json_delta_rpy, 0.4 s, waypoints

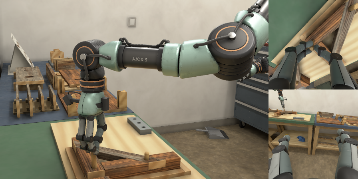R 405 -417 997, 58 80 -16, 81 -56 14, 126, tips 0 -75 146, 12 74 147, -12 74 147. L 458 569 966, -1 0 -100, 13 -99 0, 2, tips 0 10 145, 12 -8 146, -12 -10 147. Base. Camera -32 1158 1304, 52 -82 -24, -84 -54 1

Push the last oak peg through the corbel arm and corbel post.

{"right": {"position": {"x": 0.0, "y": 0.1, "z": 0.0}}, "left": {"position": {"x": 0.3, "y": -1.0, "z": -10.9}, "grip": 0.00, "thumb": {"thumb_x": 0.0, "thumb_y": -3.7, "thumb_z": -1.6}, "index": {"index_x": 0.0, "index_y": 1.8, "index_z": -0.8}, "middle": {"middle_x": 0.0, "middle_y": 4.2, "middle_z": -1.7}}, "base": {"forward": 0.1, "left": -0.1, "turn_left": 0.0}}
